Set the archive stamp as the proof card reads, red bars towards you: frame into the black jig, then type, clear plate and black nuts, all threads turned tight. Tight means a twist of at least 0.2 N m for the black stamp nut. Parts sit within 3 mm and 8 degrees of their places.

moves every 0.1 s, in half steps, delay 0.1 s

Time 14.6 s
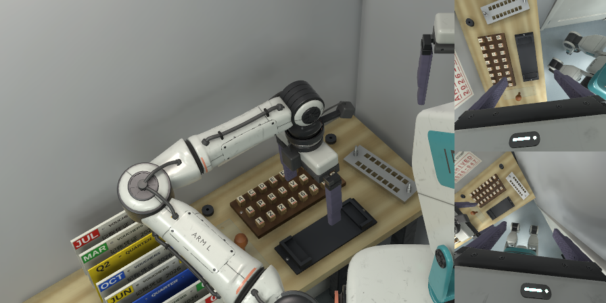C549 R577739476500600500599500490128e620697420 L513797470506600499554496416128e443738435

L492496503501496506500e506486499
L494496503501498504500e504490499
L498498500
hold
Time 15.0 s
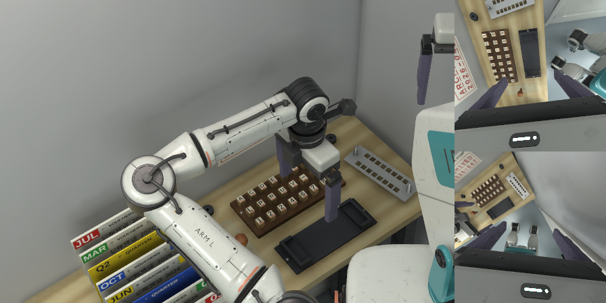C549 R577739476500600500599500490128e620697420 L511795472500600500557500418128e445734435

hold
L516510516500478500460
L535522536500452500460
L558534559500434500460
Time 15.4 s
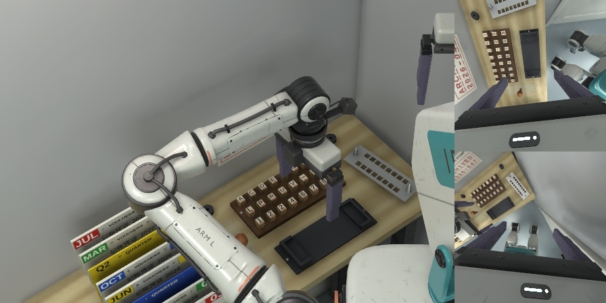C549 R577739476500600500599500490128e620697420 L512796473500600500562500422128e446734436

L576542575500424500460e583490562
L583548582500420500471e595494562
L585548584502420500500e600506560
L585550584502420500500e604516553
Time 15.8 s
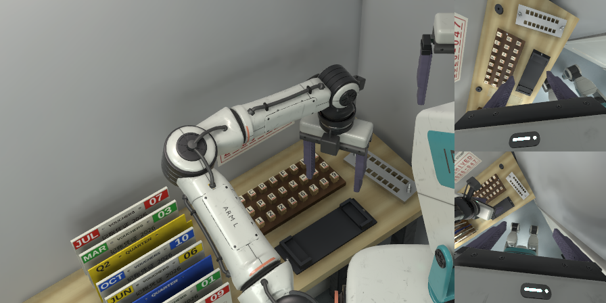C549 R577739476500600500599500490128e620697420 L527805488500600499594500467088e464732449

L585552584502418500500e611524546
L581554580504418499500
L572556573504420499500
L556556557504426499500
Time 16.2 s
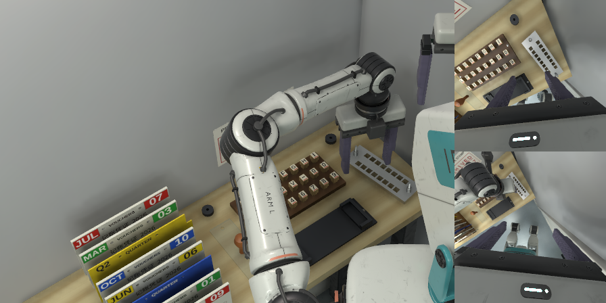C549 R577739476500600500599500490128e620697420 L546816506499600499596501528076e488738460

L537556538504436499500
L519544520504462498500
L505530507502488498500e506512501
L500516502e502502500
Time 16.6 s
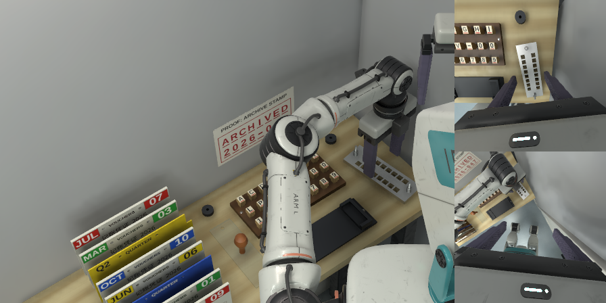C549 R577739476500600500599500490128e620697420 L555828514500600500574500567076e502747463

hold
hold
hold
L500518500
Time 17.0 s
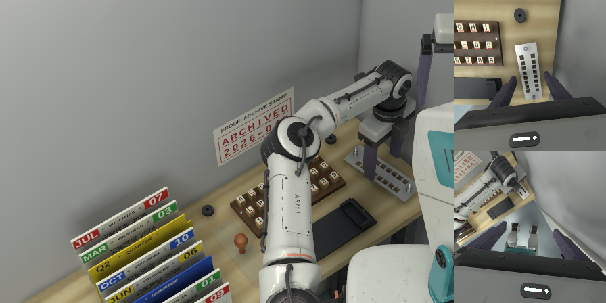C549 R577739476500600500599500490128e620697420 L555830514500600500574500568076e503747463

L504538499
L504538499
L500524500500500500460
L498512500500500500460
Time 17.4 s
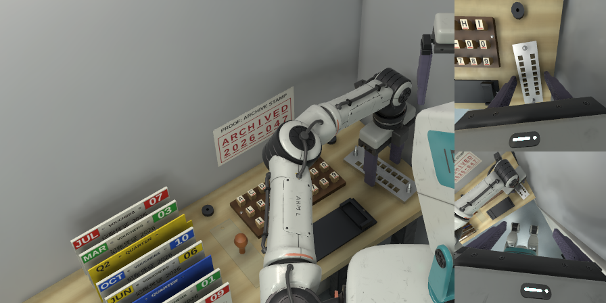C549 R577739476500600500599500490128e620697420 L555836514500600500574500568076e503751463

L500504500500500500460
L500500500500500500460
L500500500500500500490
L500500500500500500490
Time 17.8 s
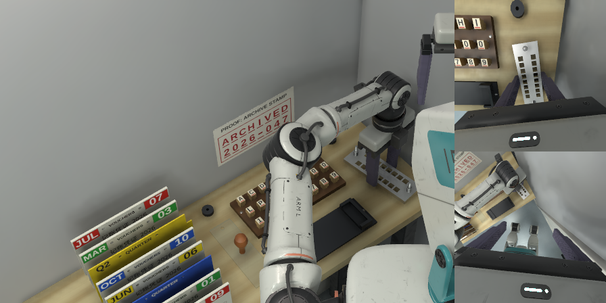C549 R577739476500600500599500490128e620697420 L555837514500600500574500568057e503752463

L500500500500500500490
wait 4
L493478491502514500500
L483458478502532502500
L460454457504560501500e428450489
L439464431502588504500e401452481
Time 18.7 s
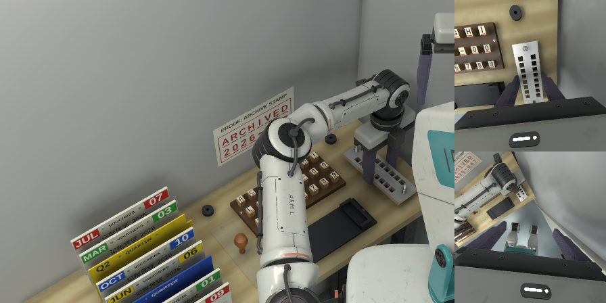C549 R577739476500600500599500490128e620697420 L553833512500600501581500558057e499748463

L427474419502600504500e391458472
L425482417503602506500e397474467
L424488415503602508500e402486462
L424492415501600508500e408488456
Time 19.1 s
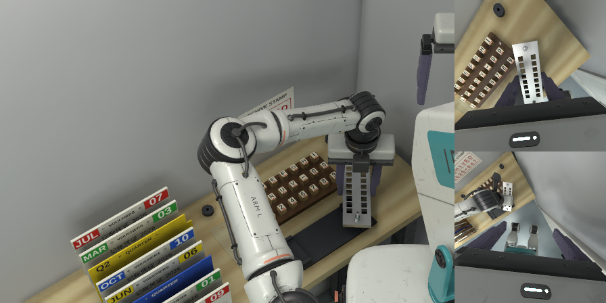C549 R577739476500600500599500490128e620698420 L536827494499600506598502481057e476739457

L429498422501600510500e417494454
L439506433501594510500e432502458
L460514455501564508500
L481520478501530504500
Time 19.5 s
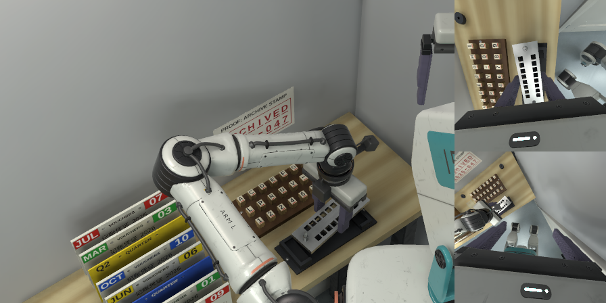C549 R577739476500600500599500490128e620698420 L522828478499600510561508421057e457738447

L493516493
hold
L500498500500500500500
hold
hold
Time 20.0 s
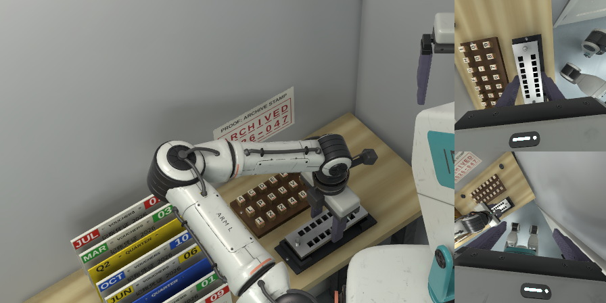C549 R577739476500600500599500490128e620698420 L521830476498600510554509417057e454739446

L498506500
L496512499
L498512496499498504500
L501508496497498506500
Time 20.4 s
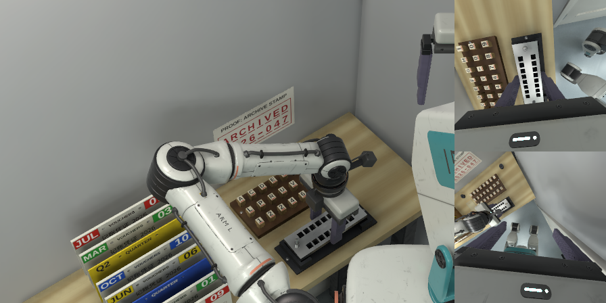C549 R577739476500600500599500490128e620698420 L520832476498600510555509417057e454740446

L504504498495500505500
L502502498494500499500
L500506498491500495500
L500508500489500491500
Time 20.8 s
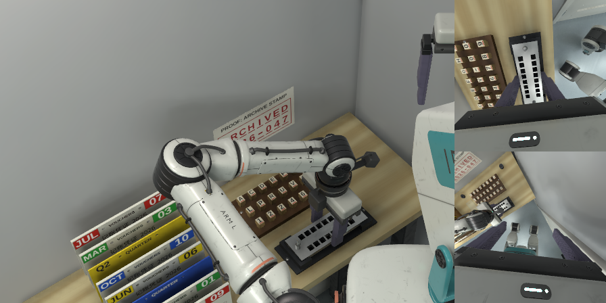C549 R577739476500600500599500490128e620698420 L521833476496600506555507417057e457741448

L500506502
L500502502
hold
hold
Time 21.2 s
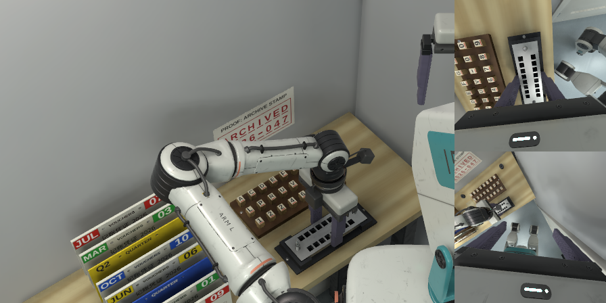C549 R577739476500600500599500490128e620698420 L521834476499600500555501417057e455743448

L500498500500500500500
hold
hold
hold
L500500500500500500511
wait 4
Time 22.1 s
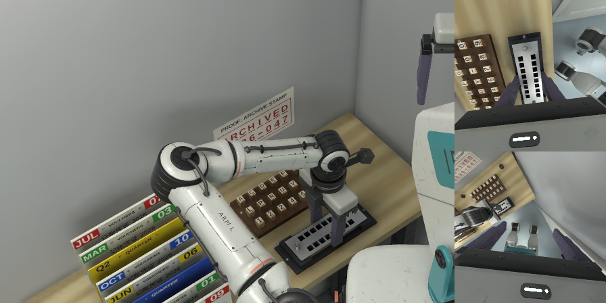C549 R577739476500600500599500490128e620698420 L521834476499600500555501417063e455743448

hold
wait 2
L500482500
L493464505500500500460
L462458519500500500460
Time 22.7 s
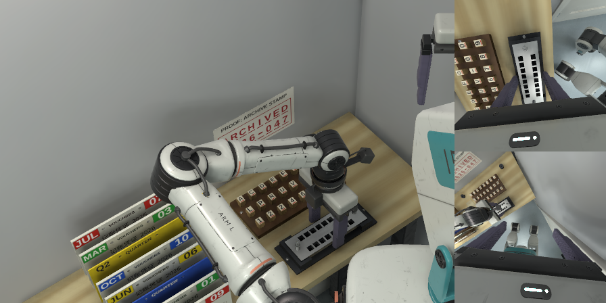C549 R577739476500600500599500490128e620698420 L521833476499600501555501417068e455742447

L430460537500500500460
L409474546e454502460
L400490551500500500468e459508463
L398498552e466514468
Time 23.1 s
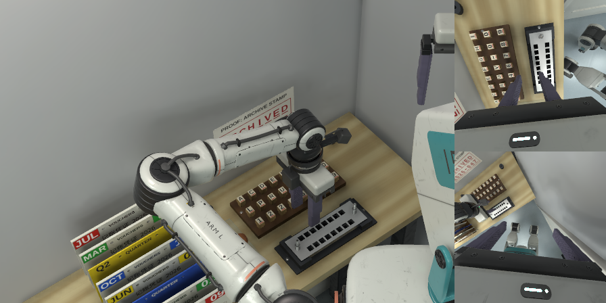C549 R577739476500600500599500490128e620698420 L507825483500600500555500416036e447741440

L400502551e475516477
L405506549e482516484
L417512543e489514491
L443518530e496508497
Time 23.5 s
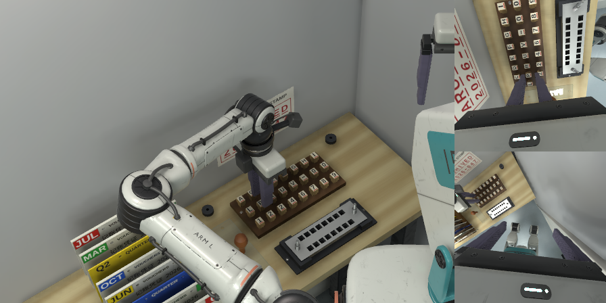C549 R577739476500600500599500490128e620698420 L485825494500600500555500416026e441745435

L472522514
L491514505
hold
hold
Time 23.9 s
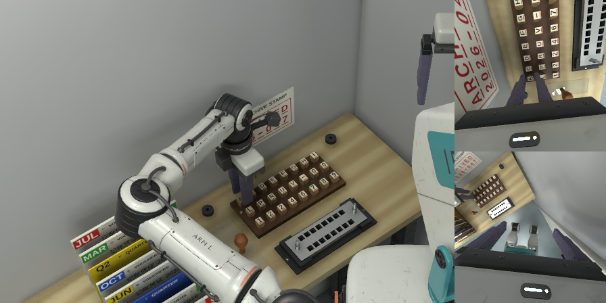C549 R577739476500600500599500490128e620698420 L477829498500600500555500416026e440746434

hold
hold
L500516500
L500528500500500500474
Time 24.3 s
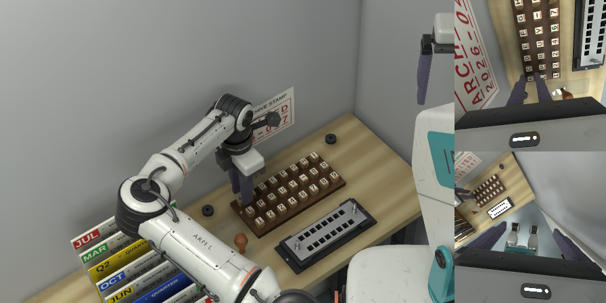C549 R577739476500600500599500490128e620698420 L477829498500600500555500416026e440746434

L500522500
hold
hold
hold
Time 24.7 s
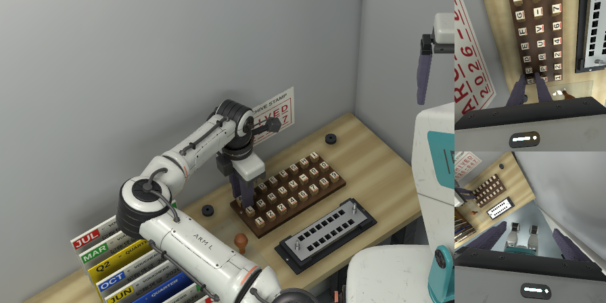C549 R577739476500600500599500490128e620698420 L477833498500600500555500416025e440748435

hold
hold
hold
L500468500
L505442495
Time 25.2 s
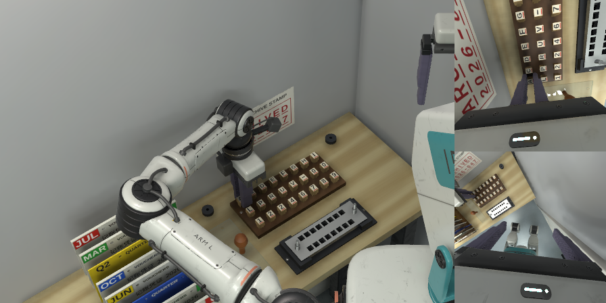C549 R577739476500600500599500490128e620698420 L477833498500600500555500416016e440748435

L535452471
L568474447498498500500e499482494
L588490430e504482499
L597498421e511486509
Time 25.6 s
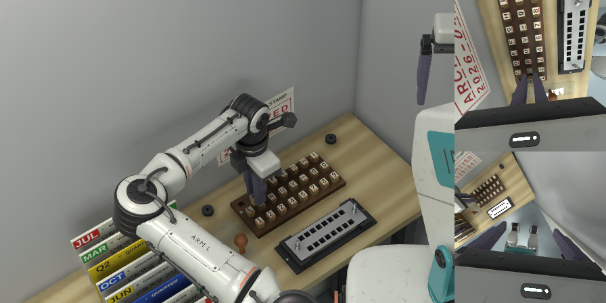C549 R577739476500600500599500490128e620698420 L487823490499600501556501417016e439744433

L595504423e514490514
L584508433e519490520
L556516452e516496518
L529522474e509500511
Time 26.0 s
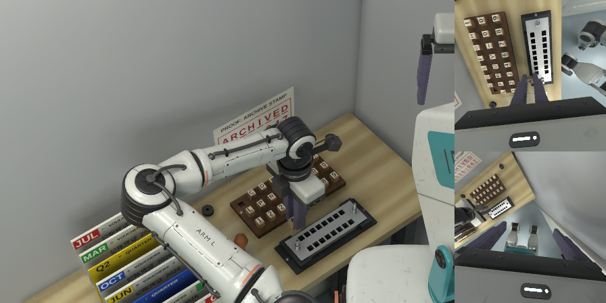C549 R577739476500600500599500490128e620698420 L506824474499600501556501417016e443741436

L511516489
hold
hold
L500512502
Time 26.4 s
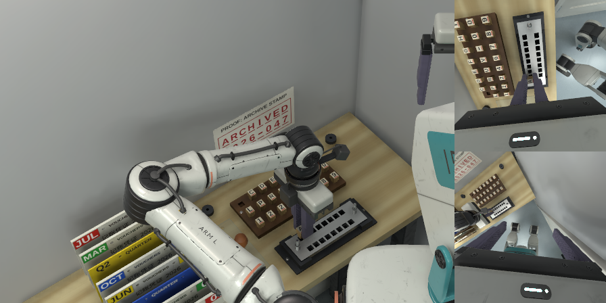C549 R577739476500600500599500490128e620698420 L508827472500600500556500417016e444741437

L500522502
L500522500
L500518500500500500510
L500510500500502500507
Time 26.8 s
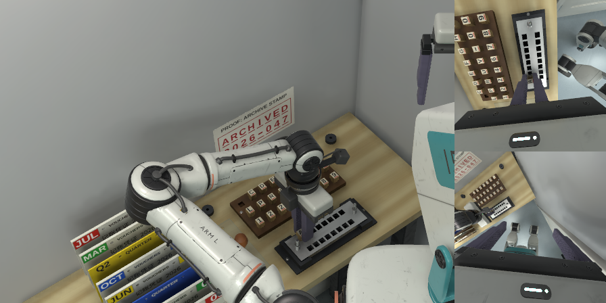C549 R577739476500600500599500490128e620698420 L508831472500600500556500417016e445743438

hold
L500500500
hold
hold
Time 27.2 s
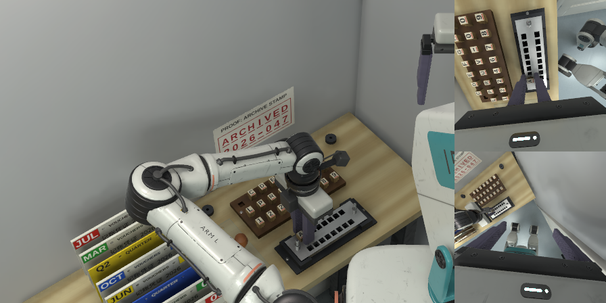C549 R577739476500600500599500490128e620698420 L508831472500600500555500416022e445743439

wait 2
L500474500
L497452504500498500503
L484462528500500498500
L471484554
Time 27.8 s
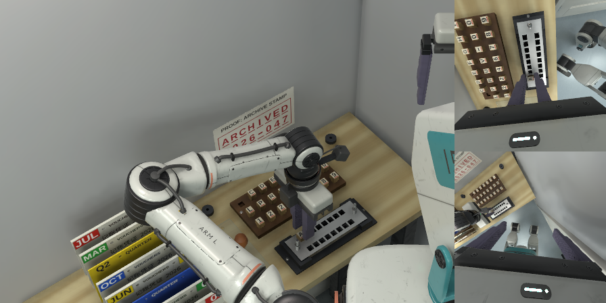C549 R577739476500600500599500490128e620698420 L508828472500600500555500417023e444742437

L461496572e507500507
L458502578e512500513
L459510576
L462520567
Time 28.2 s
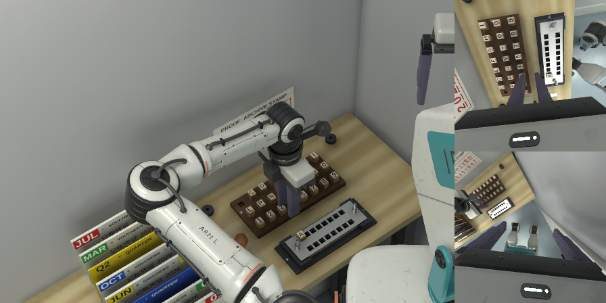C549 R577739476500600500599500490128e620698420 L501824485501600499555499417026e445742438

L472520548
L485518528
L496524513
L498532502502500502474
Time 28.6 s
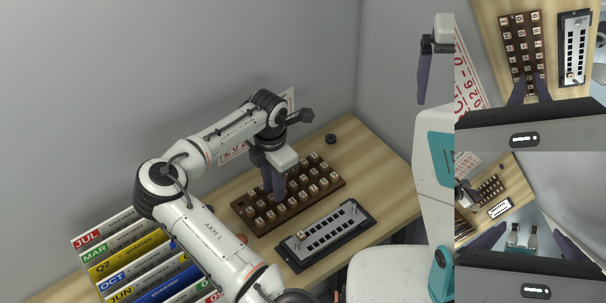C549 R577739476500600500599500490128e620698420 L494828498501600499555499416026e447745442

L498524500
L500508500
hold
hold
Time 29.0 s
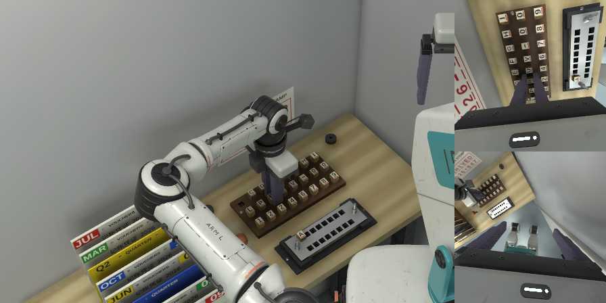C549 R577739476500600500599500490128e620698420 L494833499500600500555500416016e448747442

hold
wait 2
L500470500
L503444496e499474492
L519450473
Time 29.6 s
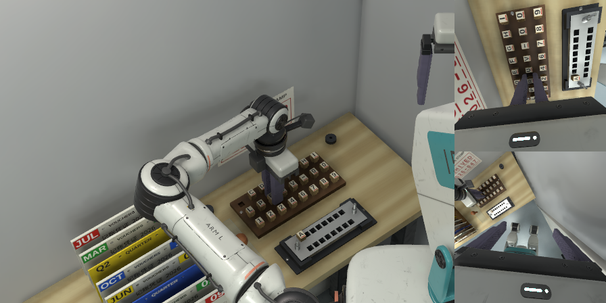C549 R577739476500600500599500490128e620698420 L494830499500600500555500416016e447746442

L536474449498498500500
L548490435
L553498429
L551502429e499488496
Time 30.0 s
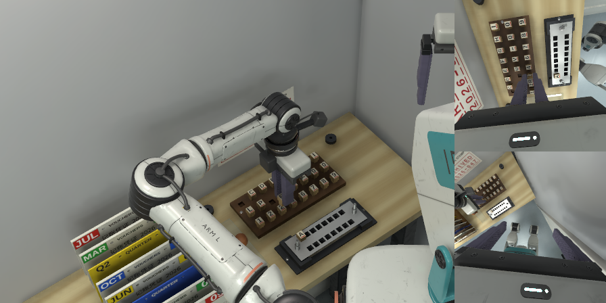C549 R577739476500600500599500490128e620698420 L501823489500600500556500417016e446742439

L544508438
L533516455
L519522473
L509516489
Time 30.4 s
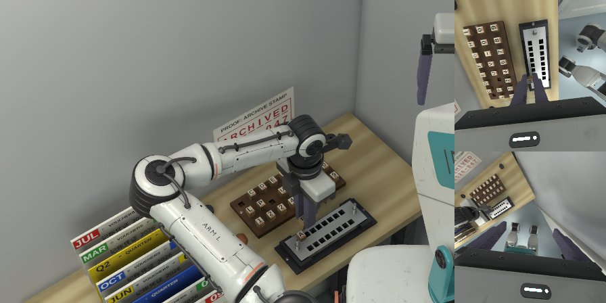C549 R577739476500600500599500490128e620698420 L510825476500600500556500417016e447740440

hold
hold
hold
L498510500
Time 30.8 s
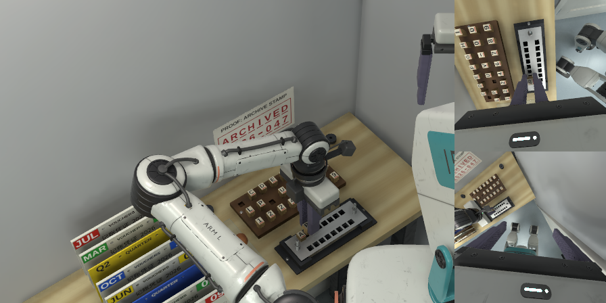C549 R577739476500600500599500490128e620698420 L512827474500600500556500417016e447741440

L500522500
L500524500
L500518500500500500510
L500510500500500500507
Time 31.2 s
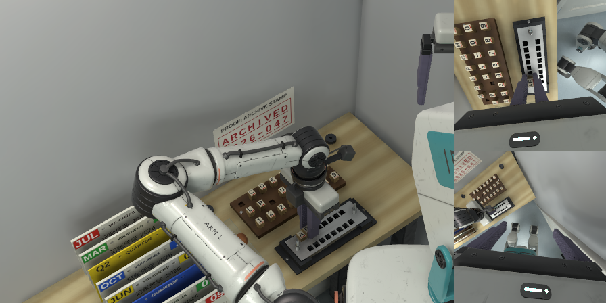C549 R577739476500600500599500490128e620698420 L511830474500600499556499417016e447743441

hold
hold
hold
hold
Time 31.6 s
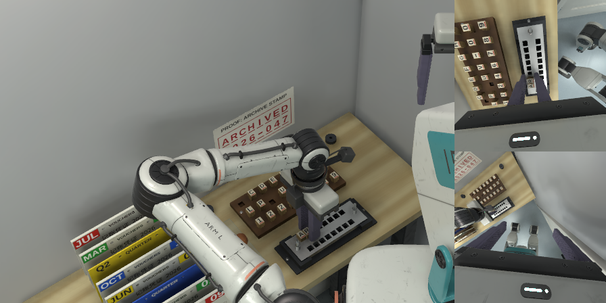C549 R577739476500600500599500490128e620698420 L511832474500600499556499417023e447743441

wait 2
L500474500
L495450507502500500503
L468456530502502500500e488484481
L439476558
